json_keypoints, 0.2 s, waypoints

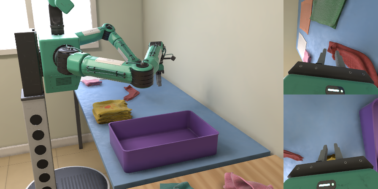R 575 -213 211, 8 0 -100, -18 -98 -2, 23. L 572 305 74, 1 71 -70, 15 -70 -70, 30. Base. Camera -58 -1732 740, 31 89 -34, 94 -33 -2
{"right": {"points": [565.7, -213.1, 330.3, 579.3, -191.4, 211.1, 571.5, -233.9, 210.3]}, "left": {"points": [570.9, 219.3, 158.2, 575.6, 287.1, 56.2, 568.3, 322.0, 91.4]}, "base": [0.0, 0.0, 0.000]}

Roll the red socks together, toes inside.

{"right": {"points": [565.9, -213.4, 329.9, 579.4, -191.7, 210.6, 571.6, -234.1, 209.9]}, "left": {"points": [573.1, 210.6, 169.4, 577.8, 278.5, 67.4, 570.5, 313.4, 102.6]}, "base": [0.0, -0.1, 0.000]}
